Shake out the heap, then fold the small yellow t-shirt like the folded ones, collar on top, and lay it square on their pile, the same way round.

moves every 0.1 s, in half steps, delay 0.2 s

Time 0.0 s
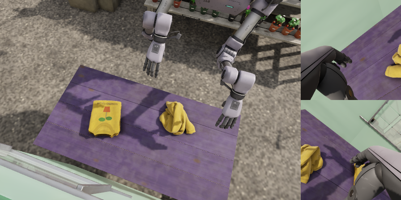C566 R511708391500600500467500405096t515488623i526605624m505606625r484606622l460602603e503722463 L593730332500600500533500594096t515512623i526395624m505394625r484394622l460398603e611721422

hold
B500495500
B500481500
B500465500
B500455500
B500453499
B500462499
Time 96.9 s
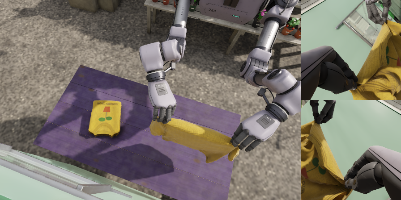C566 R514660304497587451540456419000t514542625i521553626m505554625r489547621l472548609e531682400 L574660283472587460581544539000t513460625i521450626m505447625r489453621l472451609e619682369

hold
hold
hold
hold
hold
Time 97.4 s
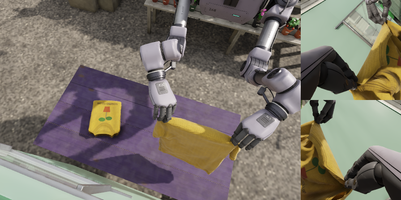C566 R515661305497587452540456419000t514542625i521553626m505554625r489547621l472548609e532682400 L574661285472587460581544539000t513460625i521450626m505447625r489453621l472451609e619682370

hold
hold
hold
hold
hold
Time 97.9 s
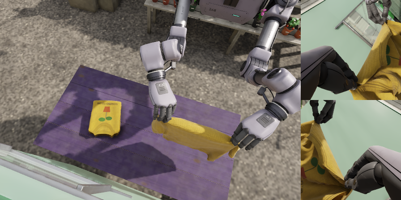C566 R515661305497587452540456419000t514542625i521553626m505554625r489547621l472548609e532682400 L574661285472587460581544539000t513460625i521450626m505447625r489453621l472451609e619682370

hold
hold
hold
hold
hold
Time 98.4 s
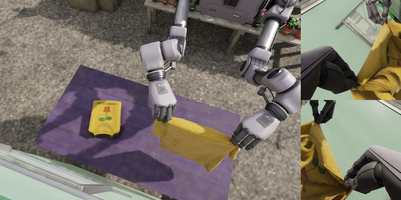C566 R515661305497587452540456419000t514542625i521553626m505554625r489547621l472548609e532682400 L574661285472587460581544539000t513460625i521450626m505447625r489453621l472451609e619682370

hold
hold
hold
hold
hold
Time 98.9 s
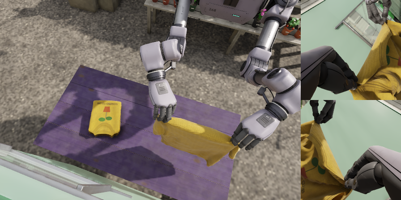C566 R515661305497587452540456419000t514542625i521553626m505554625r489547621l472548609e532682400 L574661285472587460581544539000t513460625i521450626m505447625r489453621l472451609e619682370

hold
hold
hold
hold
hold
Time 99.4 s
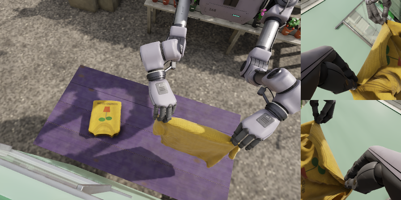C566 R515661305497587452540456419000t514542625i521553626m505554625r489547621l472548609e532682400 L574661285472587460581544539000t513460625i521450626m505447625r489453621l472451609e619682370

hold
hold
hold
hold
hold
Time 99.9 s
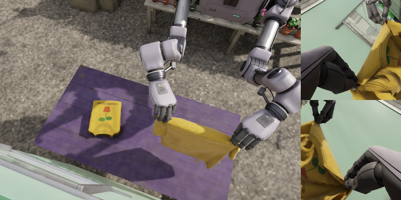C566 R515661305497587452540456419000t514542625i521553626m505554625r489547621l472548609e532682400 L574661285472587460581544539000t513460625i521450626m505447625r489453621l472451609e619682370

hold
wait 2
R497500492496502500500 L497500492497498503500
R494502482491502501500 L494502482491498505500
R493504475487502501500 L491504475489498506500
R490504472484504502500 L489506469486496507500
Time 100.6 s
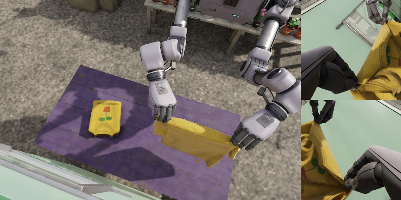C566 R514661304497587451539456420000t514542625i521553626m505554625r489547621l472548609e532682400 L574661284472587459581545539000t513460625i521450626m505447625r489453621l472451609e619682370

R490508467483504504500 L488508467485496509500
R489512465481504503500 L486512466485496511500
R488514460480504502500 L486514461483496510500
R487516460480506502500 L487518460483494510500
R486518457480506502500 L486518457483494510500
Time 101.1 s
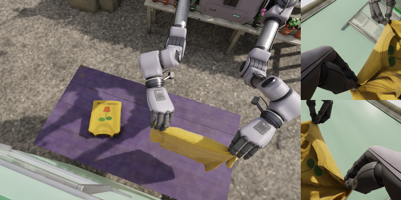C566 R512662296494579439538446425000t514542625i521553626m505554625r489547621l472548609e532684401 L571662276467579449576555535000t512460625i521450626m505447625r489453621l472451609e619684370

R486522457480506500500 L486520457485496511500
R484524456483504499500 L484522456486496512500
R486528457486504498500 L486528457489494511500
R485530459486504498500 L487530460489494511500
R487532464487504499500 L489532465490496509500
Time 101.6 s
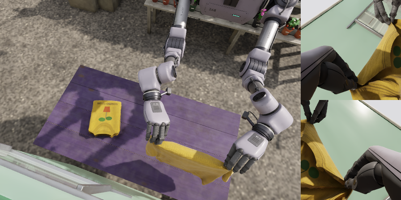C566 R508667284490568427535434434000t514543625i521553626m505554625r489547621l472548609e531684401 L566667264462568437569566530000t512460625i521450625m505447625r489453621l472451609e620684370

R487528469489504500500 L490530467492496508500
R491522475492504499500 L492524473495496507500
R494514484 L496512483
R498506495 L500506496497500501500
hold
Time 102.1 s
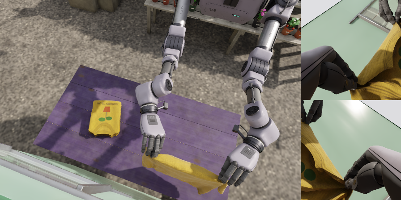C566 R505674275489560421532427440000t514543625i521553626m505554625r489547621l472548609e530681400 L563674255460560431563573528000t512460625i521450625m505447625r489453621l472451609e620681369

hold
hold
hold
hold
hold
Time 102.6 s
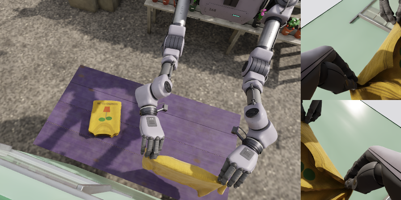C566 R504675274488560421532427440000t514543625i521553626m505554625r489547621l472548609e529680400 L563675254460559430562574527000t512460625i521450625m505447625r489453621l472451609e620681368

R505510509502500501500 L503510508503500497500
R507520518504498500500 L506520518506502496500
R508528523509498499500 L507528525506502496500
R507528525509498499500 L509528525507502494500
R509530525510498502500 L509530525508504492500
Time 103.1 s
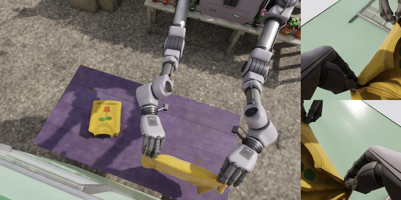C566 R505677276489561422532428439000t514543625i521553626m505554625r489547621l472548609e530683401 L564677256460561432563572528000t512460625i521450625m505447625r489453621l472451609e620683369

R509534530511498500500 L510534528509504493500
R510536533511496500500 L511536531509502493500
R512538533513496501500 L509538534509502493500
R511538535513496501500 L511538535509504493500
R513540536513496499500 L513540536510504491500
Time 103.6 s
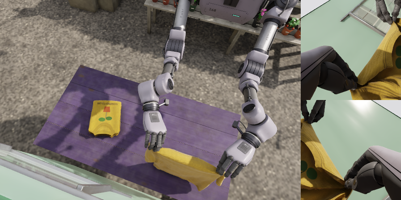C566 R508687285491569428535434433000t514543625i521553626m505554625r489547621l472548609e533694406 L567687264463569438569565532000t512460625i521450625m505447625r489453621l472451609e621695375

R513542536514496497500 L513542536512504492500
R514542539517498496500 L512544540514504493500
R513544540517498496500 L513544540516504494500
R513546540517496496500 L515544541516504494500
R514546543517496496500 L514546543516504494500
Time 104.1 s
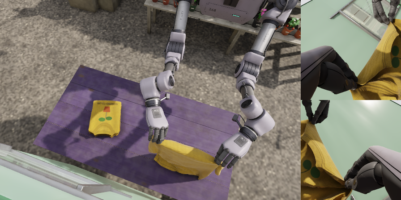C566 R511697294493577436535442426000t514543625i521553626m505554625r489547621l472548609e535701410 L570697273466577446573558535000t512460625i521450625m505447625r489453621l472451609e622702379

R514546543517496496500 L514546543516504494500
R516548544518496494500 L516548546518504493500
R516550546518496494500 L516548546518504493500
R517550548518496494500 L517550546518504493500
R517550548519496495500 L517550548518502493500
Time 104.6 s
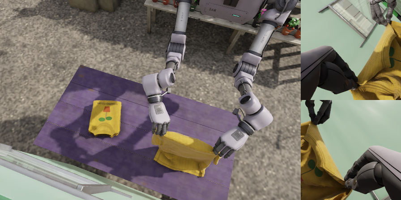C566 R515709305498586448536452420000t514543625i521553626m505554625r489547621l472548609e537709416 L574709285469585458578548540000t512460625i521450625m505447625r489453621l472451609e624710385

R517550548519496495500 L517550548518502493500
R515548547518496494500 L515548547518504493500
R516550550519496495500 L518550549518504493500
R517550548519496495500 L518550549518504493500
R517550548519498491500 L517550548519504495500
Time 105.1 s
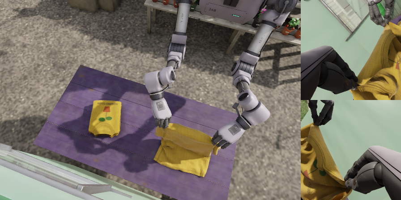C566 R520723319504593463537464414000t514543625i521553626m505554625r489547621l472548609e540717423 L578723298474593474582536545000t512460625i521450625m505447625r489453621l472451609e626717392

R516550550520498489500 L517550548521504496500
R516550550521498487500 L518552549523502497500
R517550548519498486500 L517550546524502499500
R515550547519498486500 L517550546524502499500
R514550549519498486500 L518550549524502499500
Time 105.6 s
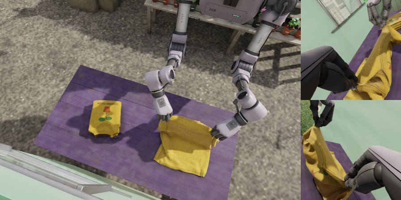C566 R525736332513597480536476410000t514543625i521553626m505554625r489547621l472548609e542723430 L583736312478597492585524548000t512460625i521450625m505447625r489453621l472451609e630723399

R514548549519498486500 L518548549522500499500
R517546548519498486500 L517546546522500499500
R517544548518498488500 L517542546522502499500
R516540546518498488500 L517540546522502500500
R515536547518500488500 L517536546522502500500
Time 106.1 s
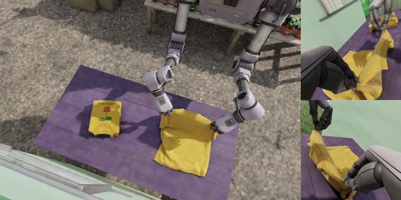C566 R529749346525597496535487407000t514543625i521553626m505554625r489547621l472548609e541728438 L588749325478597512585513551000t512460625i521450625m505447625r489453621l472451609e635728405

R515534547516500487500 L517534546520502500500
R515530547514500488500 L516528546518500499500
R515528547514498488500 L517528546517500501500
R514526545513500490500 L517526546516500503500
R514522543511500489500 L516524544516500503500
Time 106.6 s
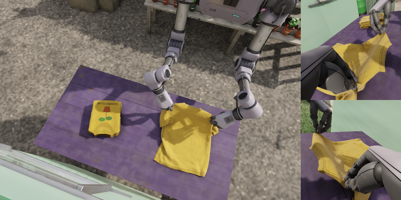C566 R534758359535593510535497406000t514543625i521553626m505554625r489547621l472548609e541732446 L592758338479593529586503551000t512460625i521450625m505447625r489453621l472451609e641732411

R514520543511500489500 L515520541516500503500
R513520542511500489500 L515520541514500502500
R512518538508500490500 L515516537513500501500
R511516535508500492500 L513516536513500501500
R510512533508500492500 L510514533511500500500
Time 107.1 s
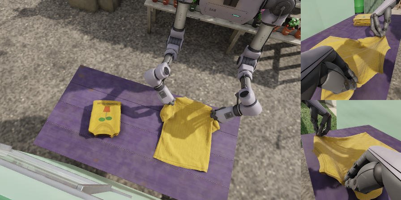C566 R538764372545587520535504406000t514543625i521553626m505554625r489547621l472548609e541735456 L597764351477587543586497551000t512460625i521450625m505447625r489453621l472451609e648735419

R509510530508500492500 L509512530511500500500
R506506518 L506506518
hold
hold
L501500498
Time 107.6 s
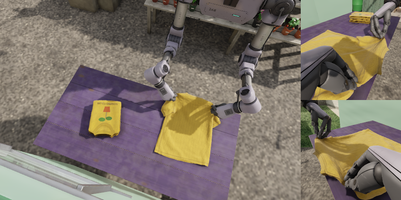C566 R541767379549584524536506407000t514543625i521553626m505554625r489547621l472548609e541736461 L599767358477583550586493551000t512460625i521450625m505447625r489453621l472451609e650736423

R499500502
hold
hold
hold
hold
